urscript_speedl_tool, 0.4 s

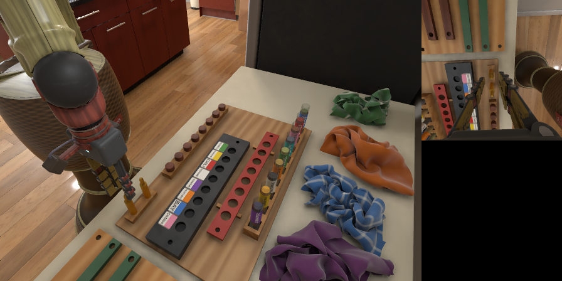R -223 462 324, -1 100 0, -87 -1 50, 36. Camera 595, -3 70 71, 100 4 0

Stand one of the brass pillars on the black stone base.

speedl(in_tool([0.001, -0.006, 0.130, 0.01, 0.00, 0.00]), a=5)
rq_move(186)
